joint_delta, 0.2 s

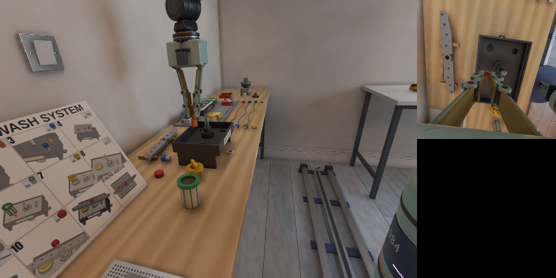R joints 21 31 103 2 46 69, 722 -254 967, 0 2 -100, -100 0 0, 15. Torso joints 35. Base. Camera 427 438 1162, 30 -87 -39, -95 -30 -7

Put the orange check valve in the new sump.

R531516485488496478496 B500500500
